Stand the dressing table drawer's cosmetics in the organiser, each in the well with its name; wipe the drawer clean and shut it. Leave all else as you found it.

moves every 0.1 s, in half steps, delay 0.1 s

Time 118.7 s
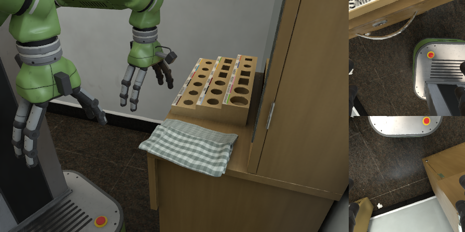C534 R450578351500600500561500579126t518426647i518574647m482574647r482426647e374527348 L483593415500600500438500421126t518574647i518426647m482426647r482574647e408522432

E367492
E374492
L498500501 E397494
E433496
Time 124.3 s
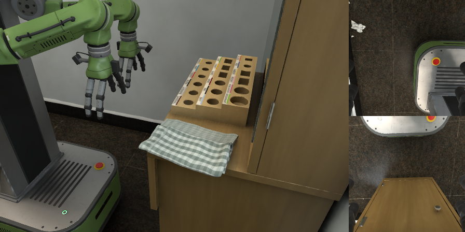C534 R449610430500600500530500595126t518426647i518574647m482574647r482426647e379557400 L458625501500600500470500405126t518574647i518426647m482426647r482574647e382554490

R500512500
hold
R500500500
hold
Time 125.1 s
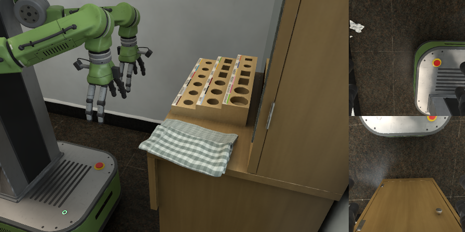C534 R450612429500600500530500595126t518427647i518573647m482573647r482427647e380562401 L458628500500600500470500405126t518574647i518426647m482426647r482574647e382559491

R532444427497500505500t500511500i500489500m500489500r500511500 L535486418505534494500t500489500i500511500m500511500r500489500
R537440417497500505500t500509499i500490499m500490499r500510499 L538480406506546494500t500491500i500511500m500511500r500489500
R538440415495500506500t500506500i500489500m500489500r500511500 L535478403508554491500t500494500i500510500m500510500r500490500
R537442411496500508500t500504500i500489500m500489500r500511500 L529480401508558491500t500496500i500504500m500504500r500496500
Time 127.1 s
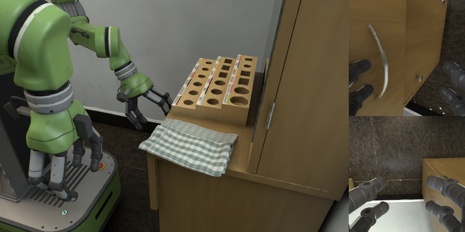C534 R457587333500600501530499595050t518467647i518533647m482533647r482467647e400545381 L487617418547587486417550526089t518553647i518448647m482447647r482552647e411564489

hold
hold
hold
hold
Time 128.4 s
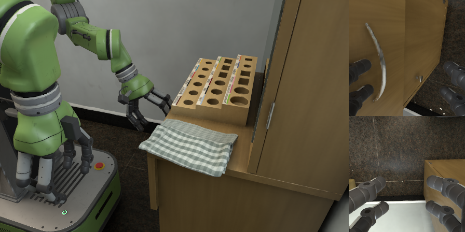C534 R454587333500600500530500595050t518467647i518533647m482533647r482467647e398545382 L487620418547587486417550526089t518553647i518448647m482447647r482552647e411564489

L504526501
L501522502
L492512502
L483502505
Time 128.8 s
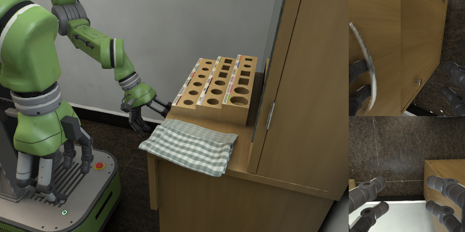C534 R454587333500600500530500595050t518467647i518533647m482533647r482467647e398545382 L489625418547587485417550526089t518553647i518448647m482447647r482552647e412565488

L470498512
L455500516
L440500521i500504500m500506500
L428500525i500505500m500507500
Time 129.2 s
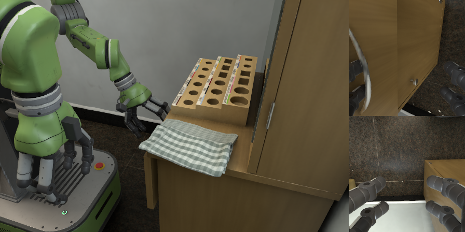C534 R454587333500600500530500595050t518467647i518533647m482533647r482467647e398545382 L484626419547587485417550526094t518553647i518443647m482442646r482552647e409565492

L422500527i500506500m500508500
L422500527i500506500m500509500
L422500527i500506500
L422500527i500506500m500508500
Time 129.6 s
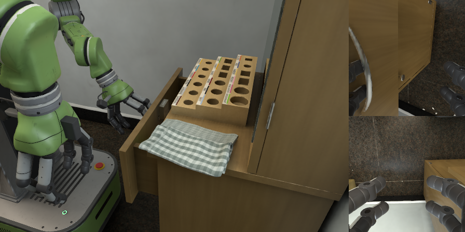C534 R454587333500600500530500595050t518467647i518533647m482533647r482467647e398545382 L468626424547587485417550526091t518553647i518445646m482444646r482552647e403564504

L422500527m500508500
L422500527i500506501m500508501
L422500527m500508501
L422500527m500508501
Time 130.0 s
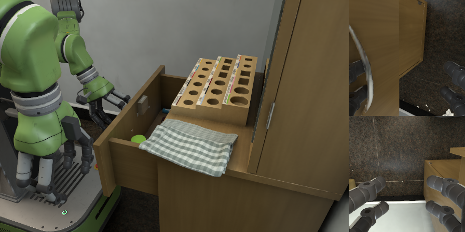C534 R454587333500600500530500595050t518467647i518533647m482533647r482467647e398545382 L455626429548587485417550526090t518553647i518447646m482446646r482552647e402562511

L422502527m500508501
L422502527
L424502526
L428502525m500508501
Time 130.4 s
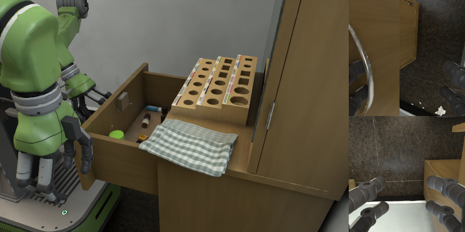C534 R454587333500600500530500595050t518467647i518533647m482533647r482467647e398545382 L439625433548586485418550526090t518553647i518447647m482446646r482552647e407560519

L438500522
L445500519m500508501
L455502516
L461502515i500503500
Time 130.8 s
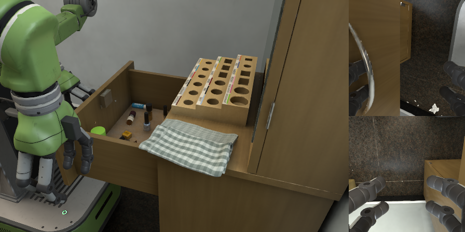C534 R454587333500600500530500595050t518467647i518533647m482533647r482467647e398545382 L427625437548586485418550526089t518553647i518448647m482447647r482552647e414559521

L470502512
L480500509
L487500506i500502500
Lm500507500
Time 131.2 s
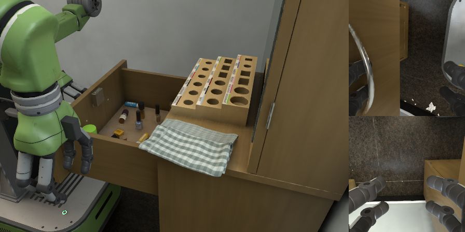C534 R454587333500600500530500595050t518467647i518533647m482533647r482467647e398545382 L421626439548586485418550526089t518553647i518448647m482447647r482552647e417559520

hold
hold
L497476503t500506500i500497501m500503501r500506500
L500450500t500509500i500493501m500498501r500509500
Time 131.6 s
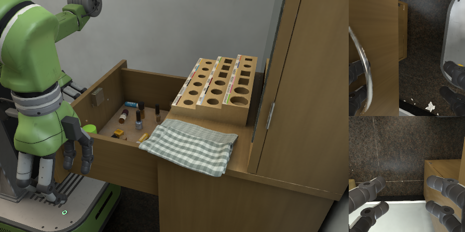C534 R454587333500600500530500595050t518467647i518533647m482533647r482467647e398545382 L421626439547587485417550527090t518553647i518446646m482446647r482552647e417559520

L500420500i500491501m500497501
L502400499i500494500m500493500
L504388499i500498499m500494499e495490497
L511386494500500500500m500495499e489494493
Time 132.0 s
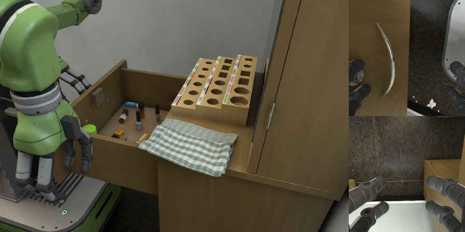C534 R454587333500600500530500595050t518467647i518533647m482533647r482467647e398545382 L421611439547587484417549526107t518561647i518439648m482443648r482561647e417556521

L522390483497500505500i500497499
L535398472495500510500
L552414458492502515500i500499500
L567430445489504518500
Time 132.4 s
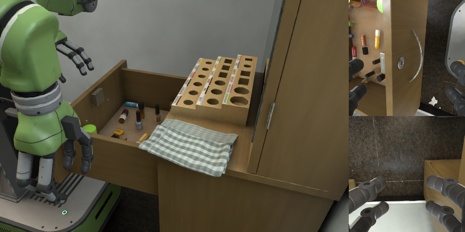C534 R454587333500600500530500595050t518467647i518533647m482533647r482467647e398545382 L425589436543589482415546526108t518562647i518438647m482438647r482561647e413554520

L577444438488504521500
L582452434486504523500
L584456434484506524500
L584456434484506524500
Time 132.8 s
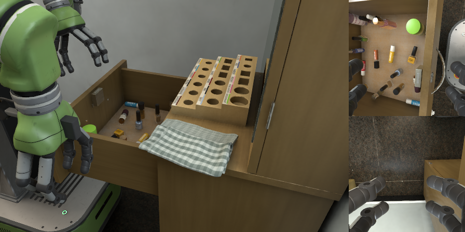C534 R454587333500600500530500595050t518467647i518533647m482533647r482467647e398545382 L440577423528593474409534525108t518562647i518438647m482438647r482561647e405555505

L579458437486506523500e548486407
L572460444486504521500
L556470457488502516500
L535478472492502509500
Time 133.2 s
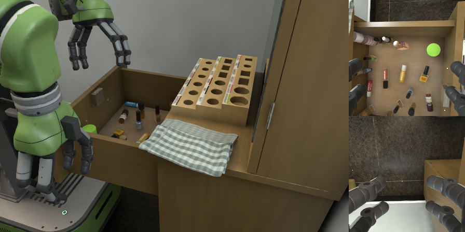C534 R454587333500600500530500595050t518467647i518533647m482533647r482467647e398545382 L456568410510593464406520526108t518562647i518438647m482438647r482561647e413552486

L515490487
L503496497498500501500
hold
hold
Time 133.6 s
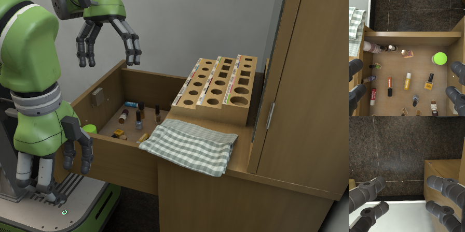C534 R454587333500600500530500595050t518467647i518533647m482533647r482467647e398545382 L461566406506592461405517527108t518562647i518438647m482438647r482561647e418550481

L497504505t500497500i500502500m500502500r500498500
L497510509499502498500t500491500i500508500m500508500r500493500
L499518517502504493500t500488500i500512500m500511500r500489500
L500522521503506489500i500512500m500511500r500489500
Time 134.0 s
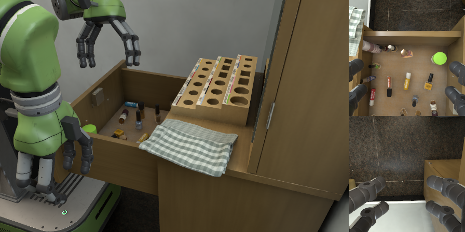C534 R454587333500600500530500595050t518467647i518533647m482533647r482467647e398545382 L461567406506592461405517527102t518558647i518440647m482441647r482559647e417550482

L501530525503512484500t500494500i500512500m500511500r500489500
L504536526506514479500t500496500i500512500m500512500r500489500
L508540525509516476500t500496500i500512500m500512500r500489500
L508540525511518476500t500494500i500512500m500512500r500488500
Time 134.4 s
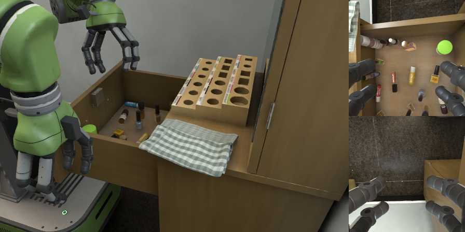C534 R454587333500600500530500595050t518467647i518533647m482533647r482467647e398545382 L462573411513592463410526535077t518548647i518455647m482455647r482545647e413555486

L510542524512518477500t500492500i500512500m500512500r500488500
L509544522514518479500t500492500i500512500m500512500r500488500
L509544520517518482500t500489500i500512500m500512500r500488500
L507544521519516486500t500488500i500511500m500512500r500488500
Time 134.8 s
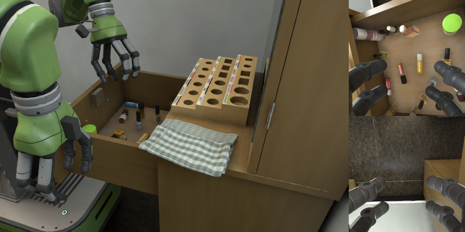C534 R454587333500600500530500595050t518467647i518533647m482533647r482467647e398545382 L465582416523592469421537548055t518540647i518469647m482469647r482532647e410559491

L507546523520516490500t500488500i500505500m500506500r500494500
L507546523520518491500t500488500i500504500m500505500r500495500
L507544523523518493500t500496499i500507498m500507498r500492498
L505542523524518497500t500487495i500523491m500522491r500477491
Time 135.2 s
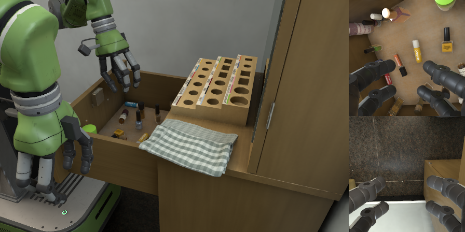C534 R454587333500600500530500595050t518467647i518533647m482533647r482467647e398545382 L467591420528594479431535563031t518525647i518478647m482479647r482522647e408561493

L507542523525518499500t500497500i500501500m500499500r500500499
L508542525525516500500t500492499i500507498m500507498r500493498
L508540527526516502500t500503502i500488504m500489504r500512504
L507540527526518502500t500502501
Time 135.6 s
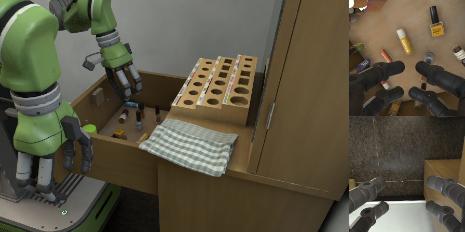C534 R454587333500600500530500595050t518467647i518533647m482533647r482467647e398545382 L468601425527596492440523577013t518518645i518488644m482487644r482512644e409562491

L506540525524516503500
L507538523520514504500m500496501
L507536521518512505500
L506530519513510502500
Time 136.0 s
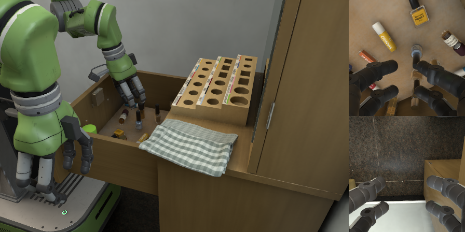C534 R454587333500600500530500595050t518467647i518533647m482533647r482467647e398545382 L470609431524597506449508586023t518519646i518481646m482481646r482519646e411562489

L505524515509506501500
L504520511
L502514506
L502510506500500500500
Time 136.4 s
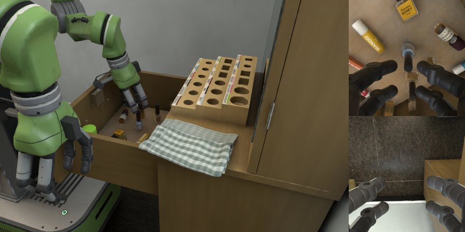C534 R454587333500600500530500595050t518467647i518533647m482533647r482467647e398545382 L471615434523597512453501588023t518519646i518480646m482481646r482519646e412563488

hold
hold
L498500501
hold
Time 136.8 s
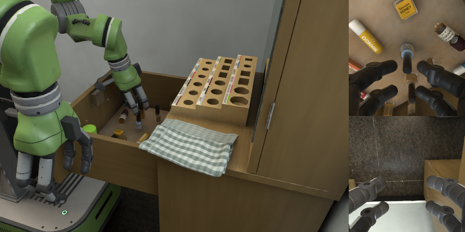C534 R454587333500600500530500595050t518467647i518533647m482533647r482467647e398545382 L472616434523597512453500588023t518519646i518480646m482481646r482519646e411563489

hold
L503506503
L508514506
L511520507
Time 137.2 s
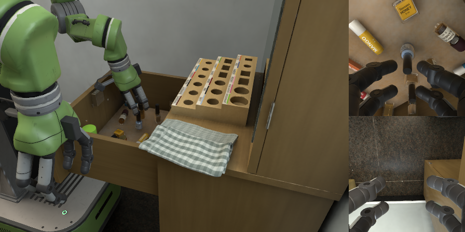C534 R454587333500600500530500595050t518467647i518533647m482533647r482467647e398545382 L472617434523597512453500588023t518519646i518480646m482481646r482519646e411563489

L509522508
L509522508
L508518506499502498500
L506510505
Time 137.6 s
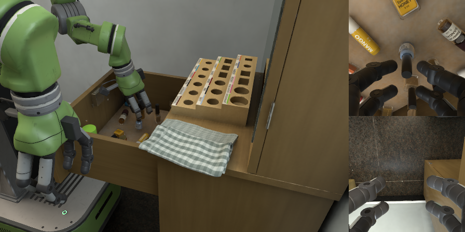C534 R454587333500600500530500595050t518467647i518533647m482533647r482467647e398545382 L474622436523597512453500588023t518519646i518480646m482481646r482519646e412564489

hold
hold
L498498501
Lt500498500i500502500m500502500r500498500
Lt500496500i500504500m500505500r500496500
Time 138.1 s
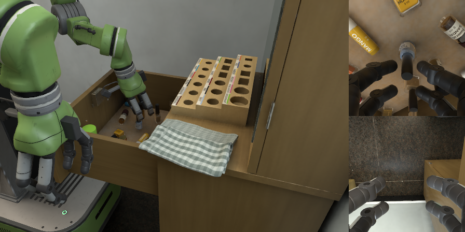C534 R454587333500600500530500595050t518467647i518533647m482533647r482467647e398545382 L475623436524596511454501589023t518519646i518480646m482481646r482519646e412564489

hold
Lt500496500i500504500m500505500r500496500
Lt500496500i500504500m500505500r500496500
Li500504500m500505500r500496500
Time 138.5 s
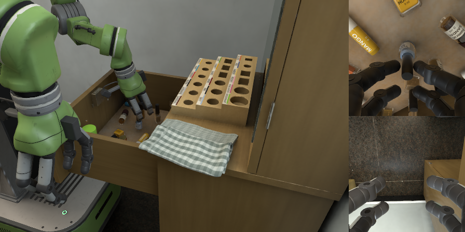C534 R454587333500600500530500595050t518467647i518533647m482533647r482467647e398545382 L475623436524596511454501589014t518515646i518484646m482486646r482515646e412564489

Lt500496500i500504500m500505500r500496500
Lt500501500i500499500m500505500r500496500
Lm500505500r500496500
Lm500505500r500496500
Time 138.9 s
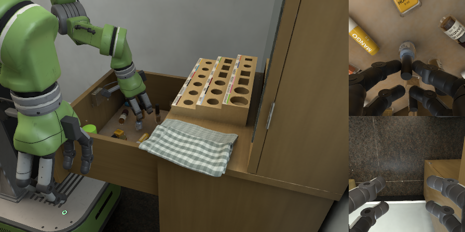C534 R454587333500600500530500595050t518467647i518533647m482533647r482467647e398545382 L475623436524596511454501589013t518514647i518485647m482491647r482511646e412564489

Lr500496500
Lr500495500
Lt500496499i500506498m500506497r500495498
Lt500489495i500517493m500517491r500485492
Lt500499500i500504500m500502499r500497499
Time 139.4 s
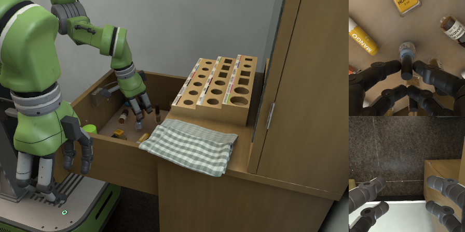C534 R454587333500600500530500595050t518467647i518533647m482533647r482467647e398545382 L475623436524596511454501589011t518513646i518486646m482495647r482507647e412564489

Lt500495498i500507498m500510496r500490496
Lt500488495i500517492m500519490r500480490
Lt500481491i500525486m500528483r500472483
hold
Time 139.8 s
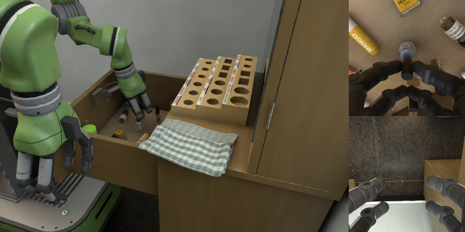C534 R454587333500600500530500595050t518467647i518533647m482533647r482467647e398545382 L475623436524596511454501589008t518512646i518488646m482495646r482506646e412564489

Lr500473484
hold
hold
L503478497e506502492
L508456493e512500486
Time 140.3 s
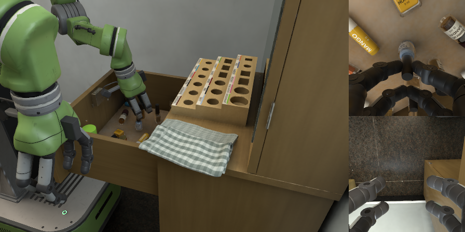C534 R454587333500600500530500595050t518467647i518533647m482533647r482467647e398545382 L475623436524596512454501589008t518512646i518488645m482496646r482506646e412564489

L520428483499500503500e525492471
L531412478499498504500e535484459
L542402472497498505500
L546404473498500507500
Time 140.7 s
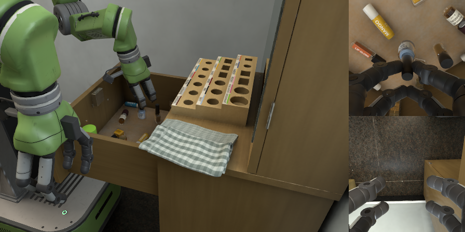C534 R454587333500600500530500595050t518467647i518533647m482533647r482467647e398545382 L480608432522597511454501589008t518512646i518488645m482496646r482506646e416563484

L548406472496500508500
L550406472496500508500
L551408469496500508500
L554410464497500505500
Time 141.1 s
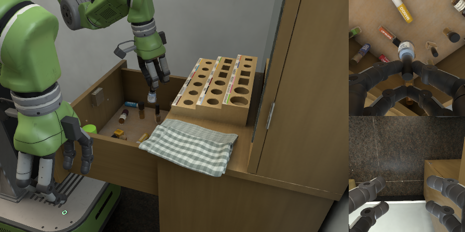C534 R454587333500600500530500595050t518467647i518533647m482533647r482467647e398545382 L490588426517598508454501589008t518512646i518488645m482496646r482506646e427555474

L556418457499498503500
L558424452
L562434445501500497500
L567444439503500495500
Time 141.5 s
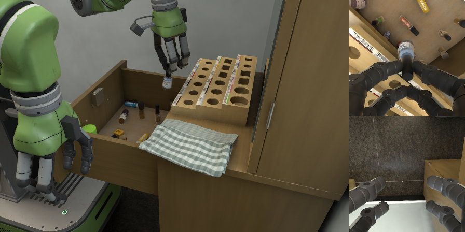C534 R454587333500600500530500595050t518467647i518533647m482533647r482467647e398545382 L502572416515599508453500588008t518512646i518488645m482496646r482506646e440541463

L571460434503500491500
L573474431503500489500
L571490434503500489500
L565500442501500491500
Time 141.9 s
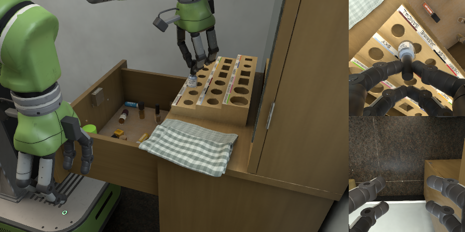C534 R454587333500600500530500595050t518467647i518533647m482533647r482467647e398545382 L517565402519598511453499588008t518512646i518488645m482496646r482506646e452529449

L548506460500502494500
R499498503 L530508476498502494500
L513506489
hold
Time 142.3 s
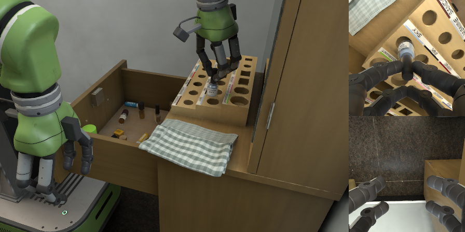C534 R454587332500600500530500595050t518467647i518533647m482533647r482467647e398545382 L527566394522597513453499588008t518512646i518488645m482496646r482506646e459520441

hold
hold
L499500503
hold
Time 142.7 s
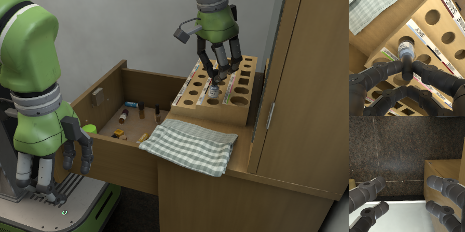C534 R454587333500600500530500595050t518467647i518533647m482533647r482467647e398545382 L527566394523597512453500588008t518512646i518488645m482496646r482506646e459520441

L501504502502500499500
L500508500504500501500
L500510500505500503500
L500508500
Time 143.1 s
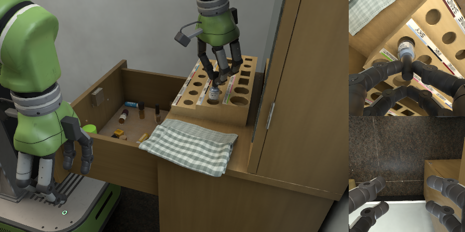C534 R454587333500600500530500595050t518467647i518533647m482533647r482467647e398545382 L527568394522597514453498588008t518512646i518488645m482496646r482506646e460519440

L499510503t500482491i500523488
L499508503
L497510503
L496510501
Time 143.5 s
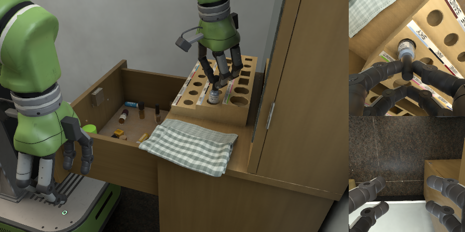C534 R454587333500600500530500595050t518467647i518533647m482533647r482467647e398545382 L527570393522597515453497588008t518512646i518488645m482496646r482506646e460518440

L496510501
L498510501
L497510503
L497508503
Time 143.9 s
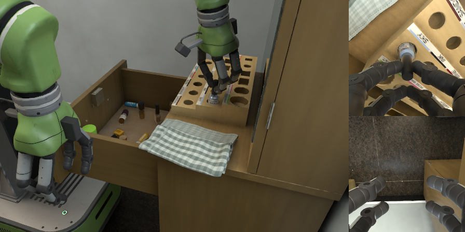C534 R454587332500600500530500595050t518467647i518533647m482533647r482467647e398545382 L527573393522597515453497588008t518512646i518488645m482496646r482506646e460519440

hold
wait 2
Lt500484493i500520491m500524487r500477487
Lt500493497i500509496m500510495r500490495
Lt500501500i500500501m500499500r500501500
